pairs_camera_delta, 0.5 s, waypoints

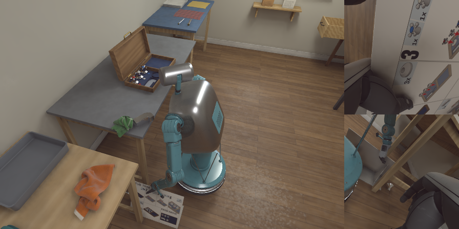R 29 152 1928, -17 83 53, -60 33 -73, 40, tips 15 9 125, 15 84 125, 7 44 74. L -196 622 1678, -70 64 31, -22 22 -95, 0, tips 16 -38 124, 21 -49 125, 5 -50 124. Base. Camera 1824, 1 -72 -69

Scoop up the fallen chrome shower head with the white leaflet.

R: position x=+0 y=+0 z=+0 grip=-1 thumb thumb_x=+0 thumb_y=+0 thumb_z=+0 index index_x=+0 index_y=+0 index_z=+0 middle middle_x=+0 middle_y=+0 middle_z=+0 | L: position x=-14 y=-6 z=+6 rotation rx=+0.1 ry=-0.1 rz=+0.3 thumb thumb_x=+7 thumb_y=-38 thumb_z=-22 index index_x=-3 index_y=+25 index_z=-14 middle middle_x=+0 middle_y=+15 middle_z=-10
